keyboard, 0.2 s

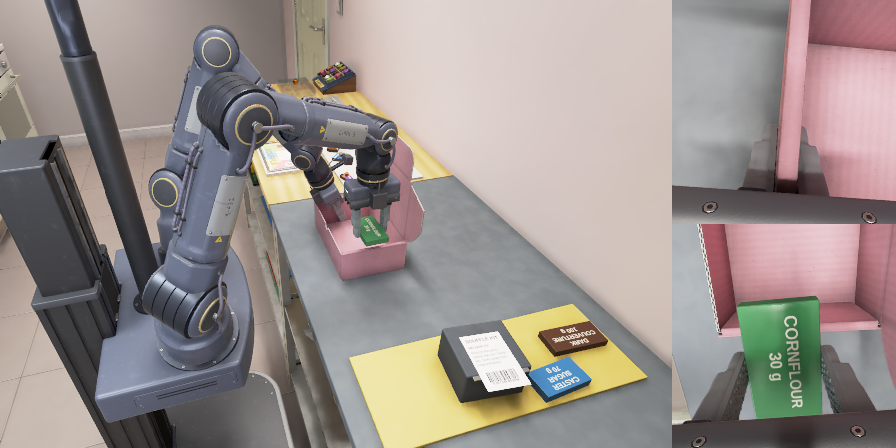R 76 566 809, 0 100 0, 95 0 32, 53. L 15 686 1049, 39 91 12, 29 0 -96, 10. Base. Camera 708, 0 56 83, 100 0 0

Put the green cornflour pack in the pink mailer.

R> a10 f6 w55 e1 x2 L> x1
